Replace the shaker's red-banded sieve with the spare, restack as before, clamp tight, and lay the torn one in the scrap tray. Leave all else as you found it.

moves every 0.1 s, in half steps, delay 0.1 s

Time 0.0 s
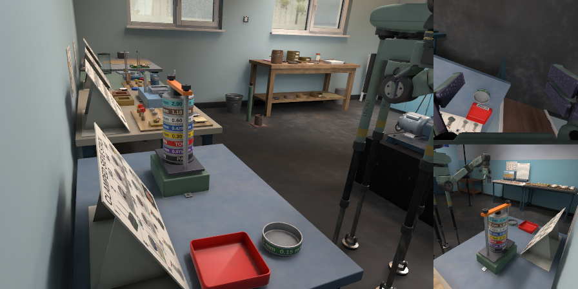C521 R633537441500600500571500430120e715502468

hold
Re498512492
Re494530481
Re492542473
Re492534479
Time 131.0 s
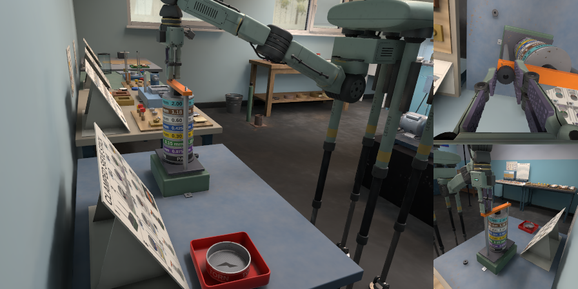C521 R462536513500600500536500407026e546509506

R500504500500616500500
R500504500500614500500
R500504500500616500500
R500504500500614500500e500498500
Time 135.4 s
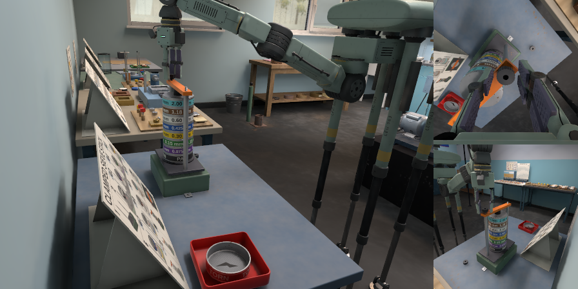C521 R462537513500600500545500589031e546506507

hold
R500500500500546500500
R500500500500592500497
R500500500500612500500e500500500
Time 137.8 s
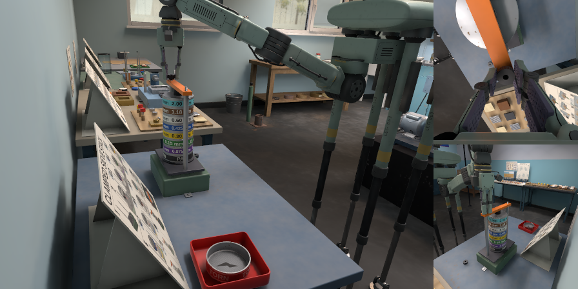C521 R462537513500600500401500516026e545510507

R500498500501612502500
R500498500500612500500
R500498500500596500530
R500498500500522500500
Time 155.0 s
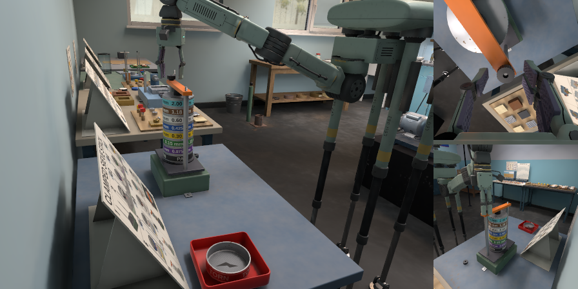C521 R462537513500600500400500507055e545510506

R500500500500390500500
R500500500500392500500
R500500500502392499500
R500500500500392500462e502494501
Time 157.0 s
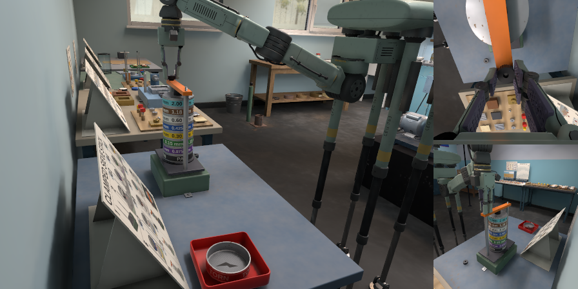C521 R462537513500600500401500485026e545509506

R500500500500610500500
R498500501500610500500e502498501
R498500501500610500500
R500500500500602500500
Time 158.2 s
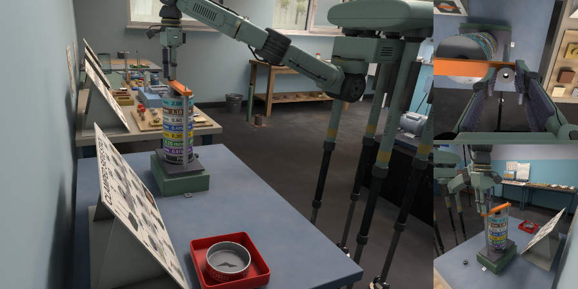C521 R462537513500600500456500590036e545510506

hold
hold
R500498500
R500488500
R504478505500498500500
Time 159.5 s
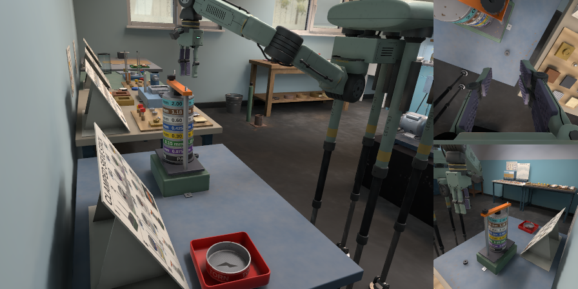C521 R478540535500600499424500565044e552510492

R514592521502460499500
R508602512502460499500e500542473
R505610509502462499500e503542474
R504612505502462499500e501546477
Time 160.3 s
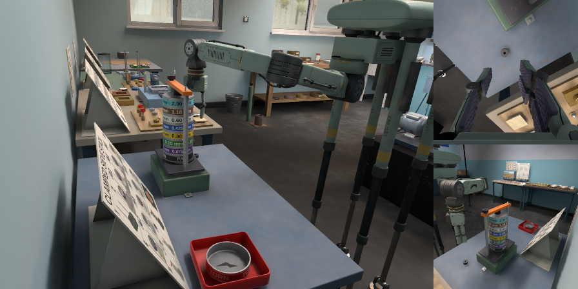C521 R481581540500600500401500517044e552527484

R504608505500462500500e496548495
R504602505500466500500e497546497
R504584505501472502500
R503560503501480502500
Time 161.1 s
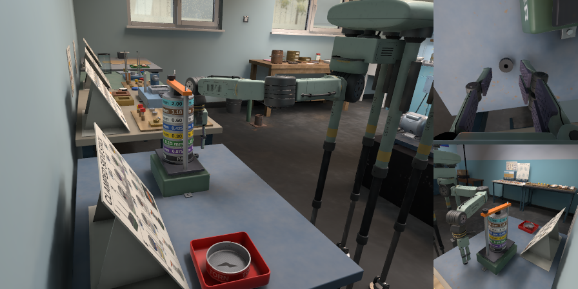C521 R482613542500600500402500479044e551541483

R502522499500492500500
R502542499500484500500
R500550500500482500500e497520503
R498540499500486500480
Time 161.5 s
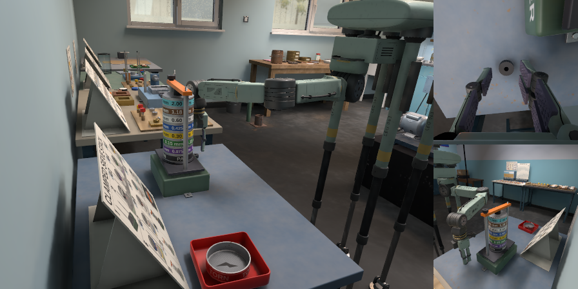C521 R483617541500600500404500473044e550544483

R500526500500492500500
hold
hold
hold
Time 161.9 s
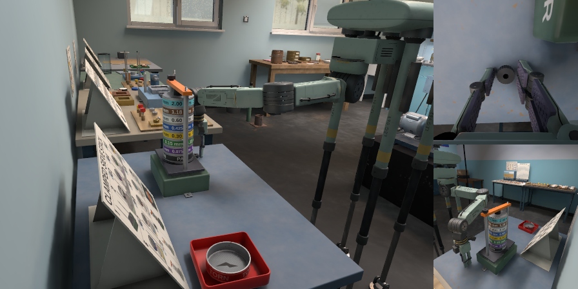C521 R483623542500600500406500467028e550546483

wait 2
R500500500500500500497
R500500500500500500497
R500500500500500500497
hold
R500496500500498500500
R499476498500492500500
R499450498500484500500
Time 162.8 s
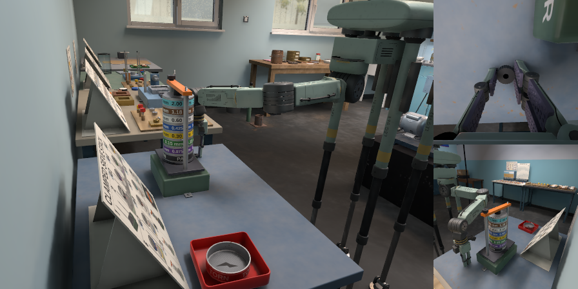C521 R483622542500600500406500466026e550546483

R503422495500474500500e508456491
R504402493500466500500e510446491
R503392489500462500500e510444493
R505394488500462500500e513442494
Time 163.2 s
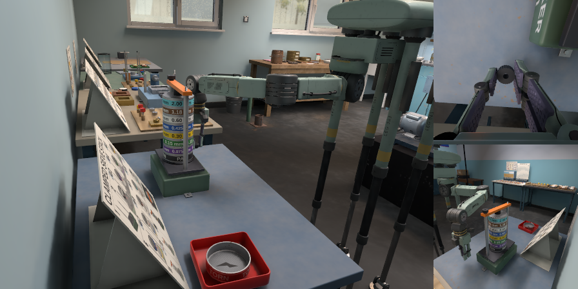C521 R483605540500600500415500447026e552535481

R505394488500464500500e510444499
R503392489499464498500e511444503
R503390489499462498500e510440507
R503390489500462500500e512442507
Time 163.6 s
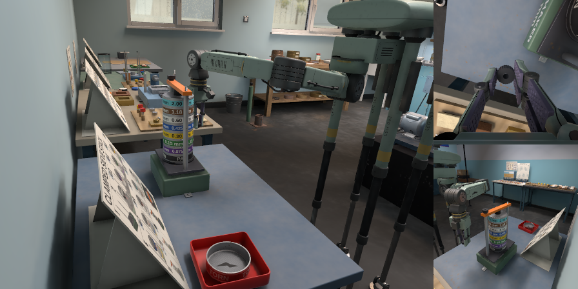C521 R484585538500600500430500428026e554526481

R504394491500464500500e513448509
R503392489500462500500e512446513
R504396486499462498500e513446517
R503398482499462498500e515448516
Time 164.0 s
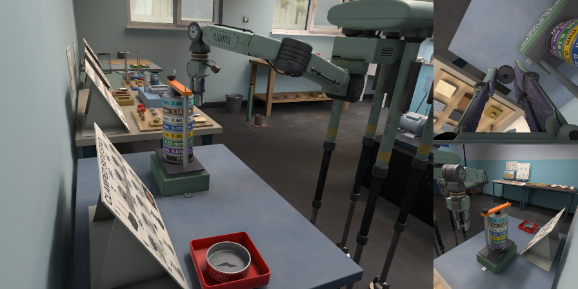C521 R485558535500600500456500410026e558511484

R501408475500462500500e515454514
R500420465500464500500e515460510
R498436451500464500500e516470504
R496450437500462500500e516476499
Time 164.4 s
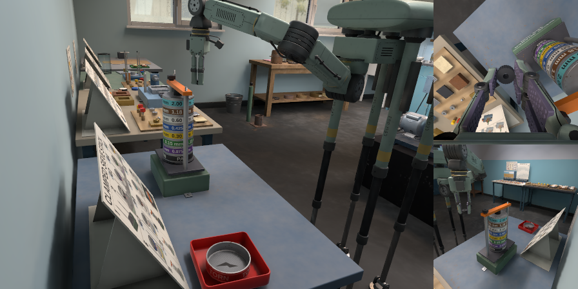C521 R485539529500600500483500401026e561502486

R493466421500462500500e516486491
R490476409500462500500e516492489
R489488399500462500500e514498485
R489498397500464500500e511502486
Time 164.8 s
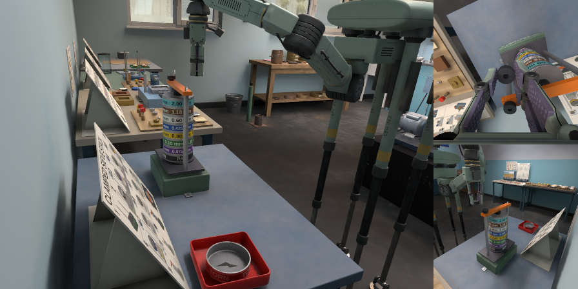C521 R484532514500600500508500400026e564500484

R487500393498462501500e507504488
R489500393498462501500e502506491
R489500397498464501500e496508499
R488500403500466500500e487508506
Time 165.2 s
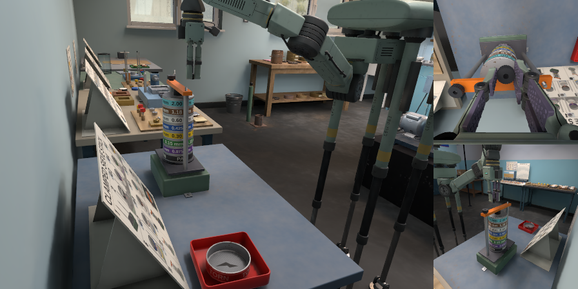C521 R481532491500600500536500407026e566501482

R491500419498472501500e484504509
R493500442498480501500
R496500472
hold
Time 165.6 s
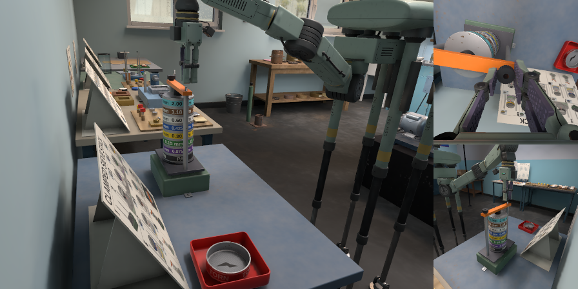C521 R479532474500600501554501416026e563503483

hold
hold
R500508500
R500516500
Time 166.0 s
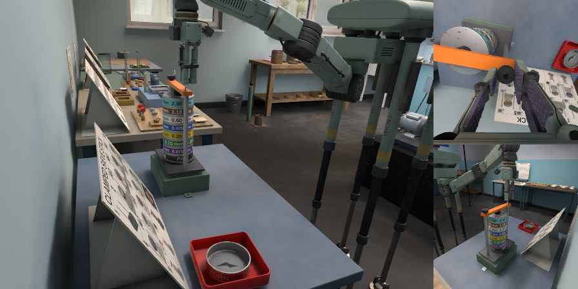C521 R479532473500600500555500416026e563503483

R500522500
R500518500
R500510500
R500504500
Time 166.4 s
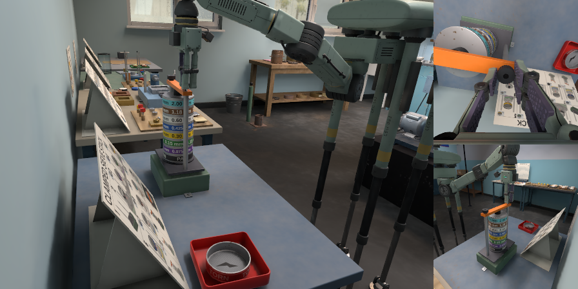C521 R479536473500600500555500416026e564505481

hold
hold
R500504500500546500500
R500504500500592500500
R500504500499612498500e498506499
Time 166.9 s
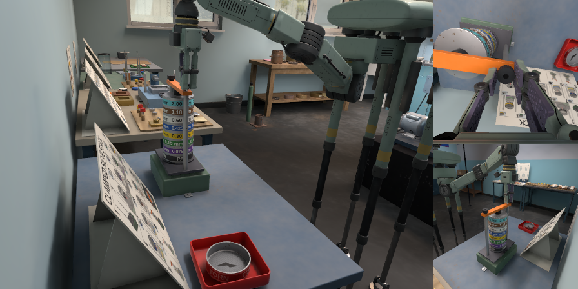C521 R479536473499600500544500410026e564505481

R500504500499616498500
R500504500500616500500
R500504500500614500500e495506497
R500504500500612500500
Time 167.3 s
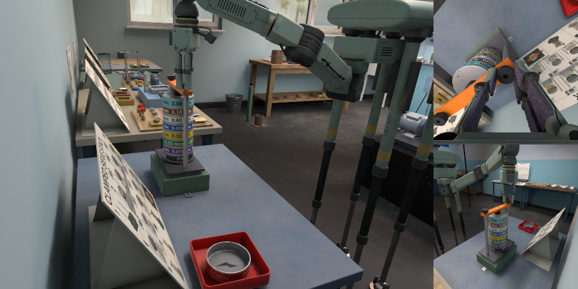C521 R479536473500600500463500407026e563507480

R500504500500614500500e498502499
R499504498500616500500
R499504498499616498500
R498504501499614498500e497506503
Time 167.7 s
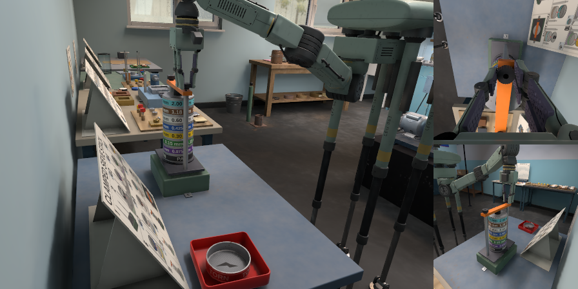C521 R479536473500600500406500465026e563508480

R498504501500612500500
R498502501500614500500
R499502498500614500500e501504498
R499502498500616500500
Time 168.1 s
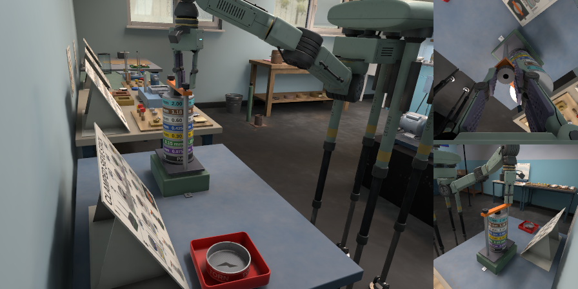C521 R479536473501600500416501554026e562509480

R498502501500600500529
R498502501500520500500e502500499
R498502501500438500500
R500500500500398500500
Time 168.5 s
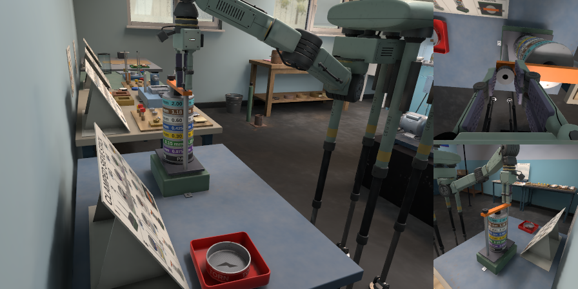C521 R479536473500600500450500586031e562510480

R500500500501390502500e504494499
R500500500501388502500
R502500499500388500500
R500500500500390500500e501492502
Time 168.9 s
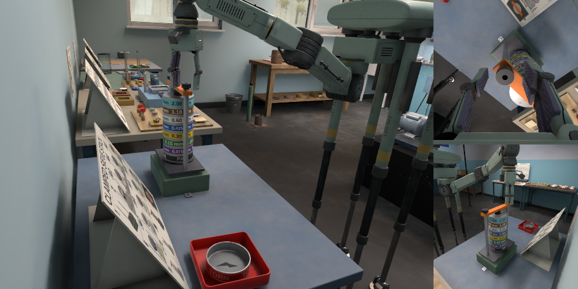C521 R479537473500600500403500525056e563509480

R500500500500392500500
R500498500500390500500
R500500500502392499500e501496504
R500502500500392500500
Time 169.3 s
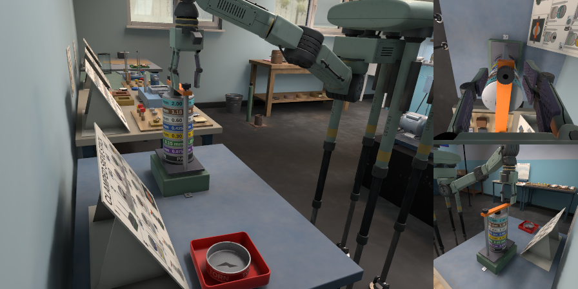C521 R479536473500600500415500447056e563508480

R500500500500390500500
R500500500500390500500e505492503
R500500500500388500500
R500498500500390500500
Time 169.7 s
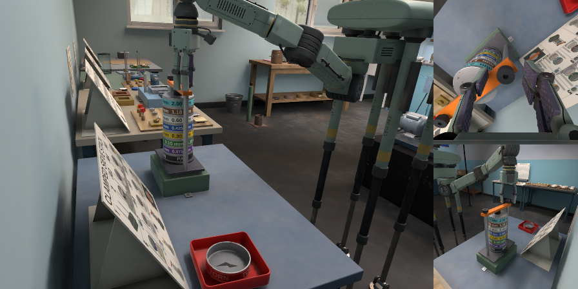C521 R479537473500600500491500400056e563506481

R500500500501390502500e502492499
R500502500500392500500
R502500499500388500500
R501500502500390500500e503490503
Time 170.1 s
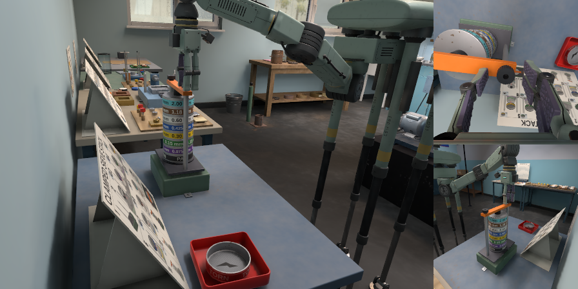C521 R479537472500600500558500419056e564505481

R500500500501390502500
R500498500501392502500
R500500500500390500500e500492506
R498500501500390500500
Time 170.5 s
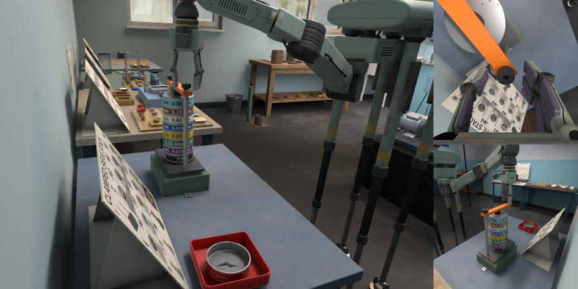C521 R479536473500600500599500487056e564504481

R498500501500388500500
R501500498500388500500e504490505
R502500499500388500469
R500498500500390500500
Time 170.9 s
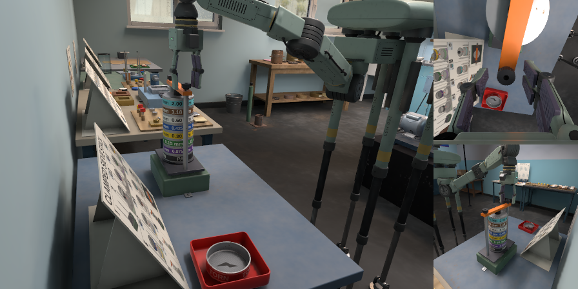C521 R479537473500600500570500571056e565501483

R500500500501400502500e502490501
R500500500500434500500
hold
R500500500500496500500
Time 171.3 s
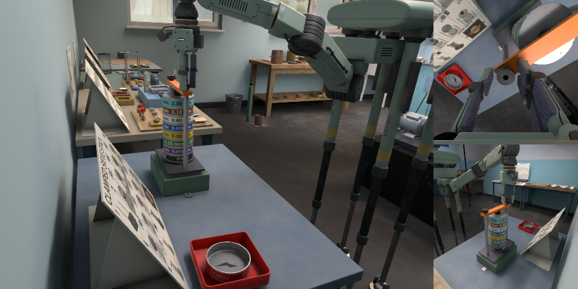C521 R479536473500600500520500598035e565500483

hold
R500502500500500500497
hold
hold
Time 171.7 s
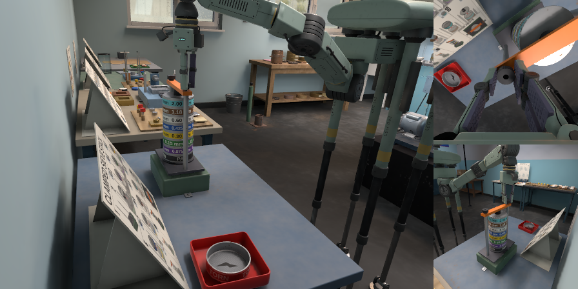C521 R479536473500600500518500598026e565500483

R500502500500548500500
R500502500500594500500
R500502500500612500500e499506496
R500502500500614500500
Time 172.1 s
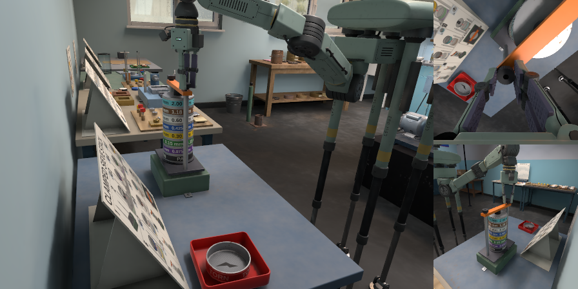C521 R479536473500600500549500587026e565502483

R500502500500616500500
R500500500500614500500e496506495
R500500500500614500500
R500500500500614500500
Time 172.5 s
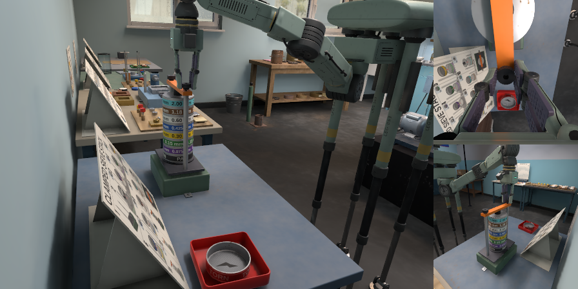C521 R479536473500600500599500512026e564503482

R500500500500614500500e498506499
R500500500500614500500
R500500500500616500500
R500500500500616500500e497506497
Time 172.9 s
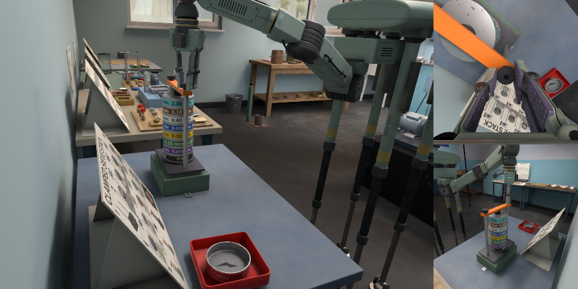C521 R479536473500600500582500443026e564505481

R500500500500614500500
R499500498500612500500e500504500
R498500499500614500500
R498500501498612501500
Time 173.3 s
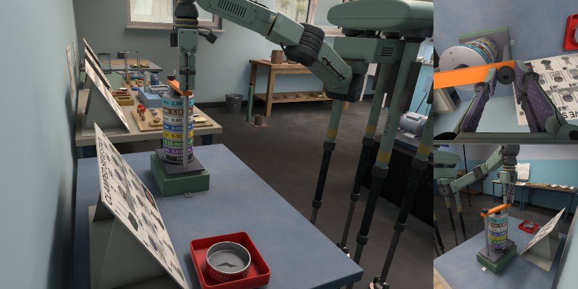C521 R479536473500600500501500400026e563506481

R498500501500614500500e498504501
R498500499500612500500
R499500498501614502500
R498500501501612502500e501504498
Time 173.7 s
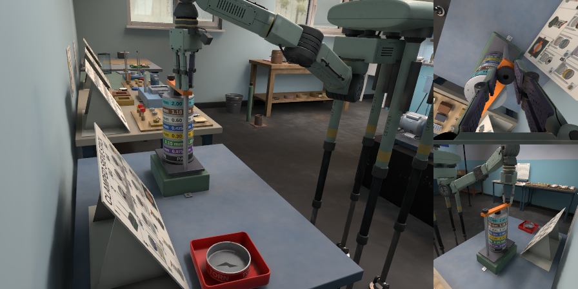C521 R479537473501600500433500425026e563507481

R498500501500614500500
R498500501500612500500
R498500501500614500500e499502498
R498500501501614502500
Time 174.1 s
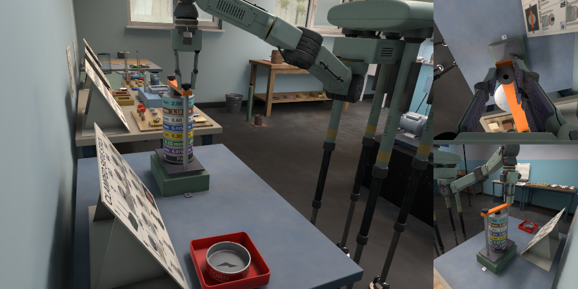C521 R479537473501600500400501498026e562509480

R498500501501614502500
R498498501500614500500e499502502
R498498501500614500500
R498498501500598500530
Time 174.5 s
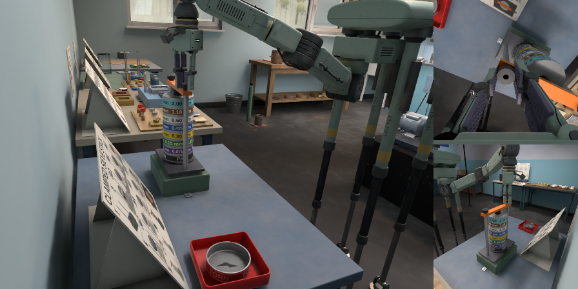C521 R479537473500600500440500580026e562510480

R498498501500520500500
R500498500500436500500e504494501
R500500500500394500500
R500500500500386500500
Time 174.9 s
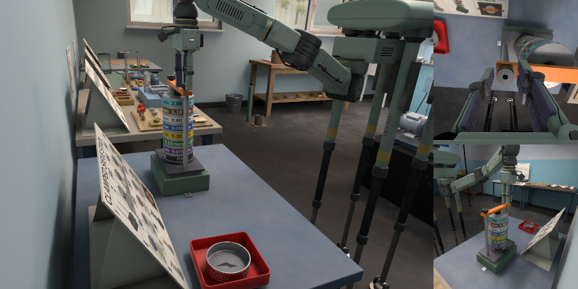C521 R479536473500600500438500578046e562509480

R500502500500386500500e504496501
R500502500500386500500
R502498499500386500500
R500498500500390500500e507492502
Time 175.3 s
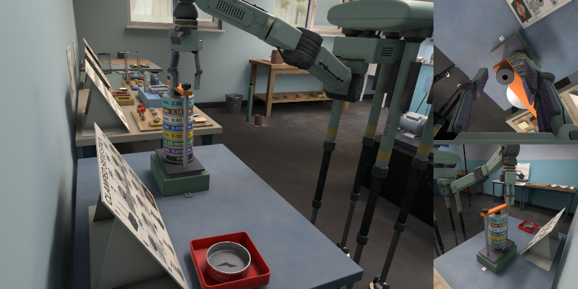C521 R479537473500600500401500516056e562509480

R500500500500388500500
R500500500500386500500
R500500500500386500500e504496501
R500500500500388500500
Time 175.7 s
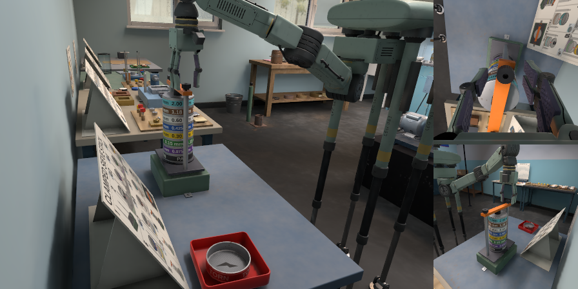C521 R479537473500600500429500430056e563507480

R500500500500386500500e507492502
R500500500500388500500
R500498500500388500500
R500500500500388500500e503492503
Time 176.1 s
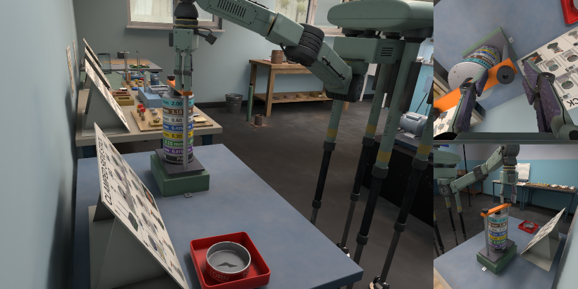C521 R479536473500600500505500400056e563506481

R500502500500390500500
R500500500500386500468
R500500500501386502500e502492499
R500500500501394502500
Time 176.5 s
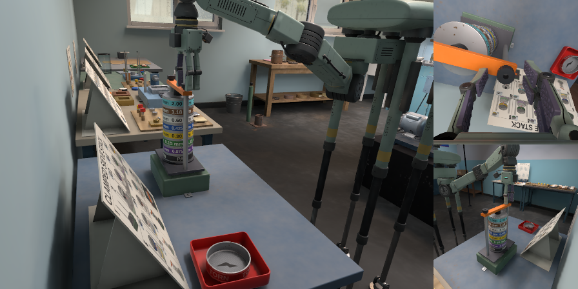C521 R479537473500600500570500428055e563505481

R500498500500434500500
R501500502500476500500
R500500500500496500500
R500500500
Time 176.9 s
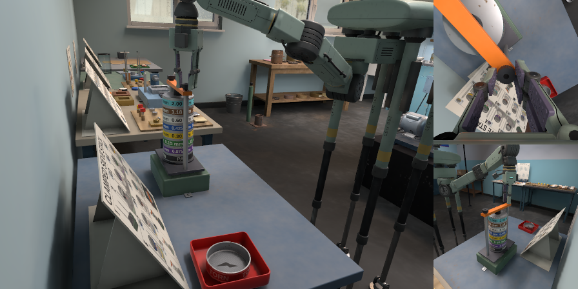C521 R479536473500600500596500471027e564504481

R500500500500508500500
R500500500500546500497
R500500500500588500500e498502499
R500500500500610500500
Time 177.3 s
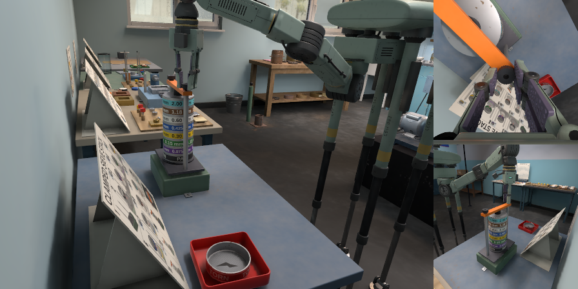C521 R479536473500600500587500450026e564505481

R500500500500612500500
R500500500500612500500e498504499
R500500500500614500500
R499500498500614500500
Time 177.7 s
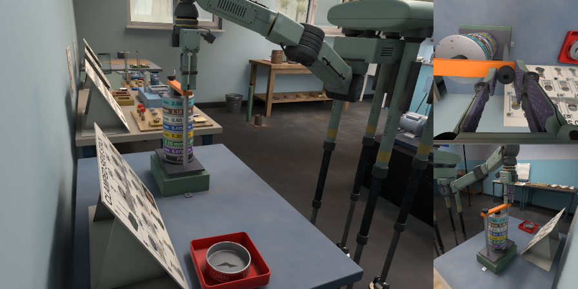C521 R479536473500600500532500405026e564506481

R499500498500614500500e498504501
R499500498500614500500
R498500499500612500500
R498500501500614500500e500502500
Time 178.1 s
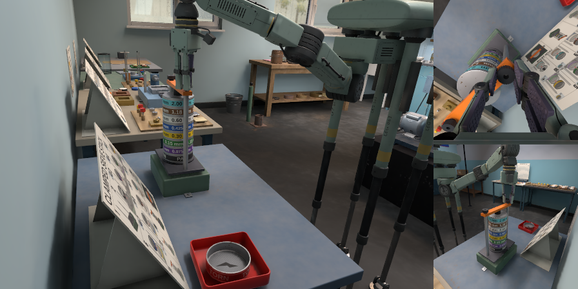C521 R479537473500600500451500413026e563507481

R498500501501612502500
R498500499501614502500
R498500499501612502500
R498500501499612502500e501498498
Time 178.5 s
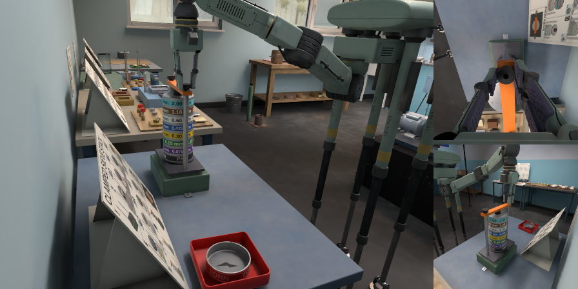C521 R479537473501600500402501478026e562509480

R498500501501612502500
R498500501500612500500
R498498501500616500500
R498498501501612502500e501500498
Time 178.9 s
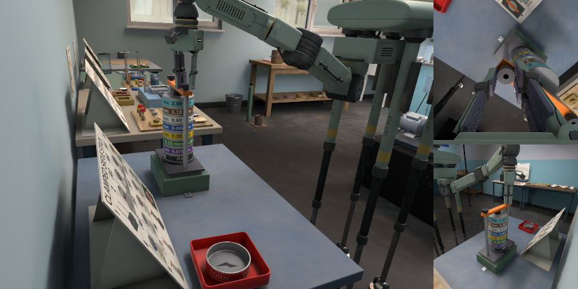C521 R479537473501600500425501566026e562510480

R498498501501598502530
R498498501501522502500
R498498501501438502500e502496499
R500500500500394500500
